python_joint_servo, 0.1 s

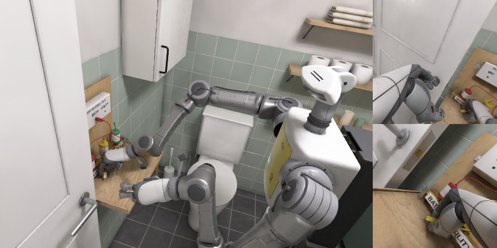R joints 86 27 -114 79 6 -35 111, 778 64 24, 38 9 -92, 80 47 37, 1, tips 16 36 135, 19 60 136, 7 47 76, -11 43 68. L joints 19 8 -10 144 -7 -100 83, 565 222 201, 63 -53 -57, -65 -76 0, 58, tips 13 -14 134, 26 -88 135, 7 -88 135, -11 -44 71. Torso joints 735. Base. Camera 340 728 790, 15 -84 -53, -96 -25 13
right.servo_j([1.508, 0.468, -1.987, 1.385, 0.098, -0.617, 1.938])
right.gripper.move(0.001)
right.move_thumb(0.016, 0.036, 0.135)
right.move_index(0.019, 0.060, 0.136)
right.move_middle(0.007, 0.047, 0.076)
right.move_ring(-0.011, 0.043, 0.068)
left.servo_j([0.329, 0.143, -0.171, 2.522, -0.131, -1.751, 1.450])
left.gripper.move(0.058)
left.move_thumb(0.013, -0.014, 0.134)
left.move_index(0.026, -0.088, 0.135)
left.move_middle(0.007, -0.088, 0.135)
left.move_ring(-0.011, -0.044, 0.071)
torso.move(0.735)
base.move(0.000, 0.000, 0.000)

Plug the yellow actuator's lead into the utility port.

right.servo_j([1.508, 0.469, -1.986, 1.392, 0.097, -0.622, 1.938])
right.gripper.move(0.000)
right.move_thumb(0.019, 0.060, 0.126)
right.move_index(0.021, 0.038, 0.126)
right.move_middle(0.007, 0.047, 0.074)
right.move_ring(-0.011, 0.043, 0.065)
left.move_middle(0.007, -0.087, 0.135)
left.move_ring(-0.011, -0.043, 0.071)
